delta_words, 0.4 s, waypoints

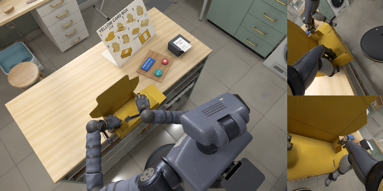R -35 1103 447, -1 99 10, -25 -10 96, 96, tips 14 -27 114, 21 120 114, 3 126 111, -12 119 114, -29 116 94. L -183 1131 330, -5 100 -5, -73 -7 -68, 27, tips 15 -28 123, 21 -69 125, 4 -70 125, -12 -68 122, -28 -70 109. Base. Camera 2025, -1 90 44, 100 1 0

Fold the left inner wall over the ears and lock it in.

R left 1 down 3 tipnear 1t502501500i500500500m501498502r500500500 L left 4 down 2 tipaway 2 tipright 3 close 20t501485497i500510498m500506499r500504499l501504500 B500500500
